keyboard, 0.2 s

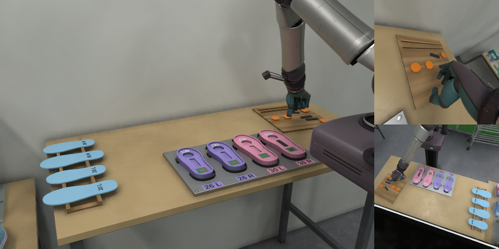R 401 503 1249, 0 100 -1, 52 1 85, 13, tips 17 27 106, 17 67 108, 6 43 74, -10 40 66, -21 39 60. Base. Camera 555, 0 40 92, 100 1 0

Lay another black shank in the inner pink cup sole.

> d16 f1 w42 q8
